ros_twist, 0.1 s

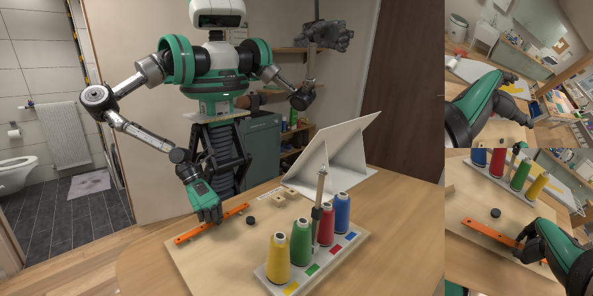R 388 -288 33, -1 15 -99, 100 0 -1, 4, tips 15 33 124, 16 60 125, 7 44 69, -9 40 61, -21 40 55. L 468 25 531, 16 -94 -29, -98 -18 4, 96, tips 15 12 123, 21 -106 124, 4 -106 125, -13 -107 122, -28 -104 102. Base. Camera 842 -545 464, -78 51 -36, 56 83 -5

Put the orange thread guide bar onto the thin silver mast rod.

right_twist: {linear: {x: 0.025, y: 0.013, z: 0.096}, angular: {x: 0.00, y: 0.00, z: 0.00}}
right_gripper: {position: 0.000}
right_thumb: {thumb_x: 0.000, thumb_y: 0.000, thumb_z: 0.000}
right_index: {index_x: 0.000, index_y: 0.000, index_z: 0.000}
right_middle: {middle_x: 0.000, middle_y: 0.000, middle_z: 0.000}
right_ring: {ring_x: 0.000, ring_y: 0.000, ring_z: 0.000}
right_little: {little_x: 0.000, little_y: 0.000, little_z: 0.000}
left_twist: {linear: {x: 0.000, y: 0.000, z: 0.000}, angular: {x: 0.00, y: 0.00, z: 0.00}}
left_gripper: {position: 0.096}
left_thumb: {thumb_x: 0.000, thumb_y: 0.000, thumb_z: 0.000}
left_index: {index_x: 0.000, index_y: 0.000, index_z: 0.000}
left_middle: {middle_x: 0.000, middle_y: 0.000, middle_z: 0.000}
left_ring: {ring_x: 0.000, ring_y: 0.000, ring_z: 0.000}
left_little: {little_x: 0.000, little_y: 0.000, little_z: 0.000}
cmd_vel: {linear: {x: 0.000, y: 0.000}, angular: {z: 0.00}}
